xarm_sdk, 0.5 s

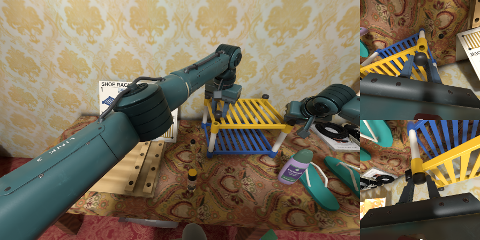R 602 -394 220, 62 -18 -77, 29 96 1, 30. L 591 -108 249, 13 -7 -99, 53 85 1, 30. Base. Camera 116 7 562, 80 6 -60, 8 -100 0
right.set_servo_cartesian([602.2, -394.2, 220.3, 179.6, 40.1, 162.9])
right.set_gripper_position(233)
left.set_servo_cartesian([591.4, -107.8, 248.7, 179.5, 8.6, 147.7])
left.set_gripper_position(235)
base.move(0.0, 0.0, 0.0)

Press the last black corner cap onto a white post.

right.set_servo_cartesian([602.1, -394.2, 220.2, 179.6, 40.1, 162.9])
right.set_gripper_position(3)
left.set_servo_cartesian([588.2, -104.8, 240.2, 180.2, 9.7, 147.8])
left.set_gripper_position(0)
base.move(0.0, -0.2, 0.0)
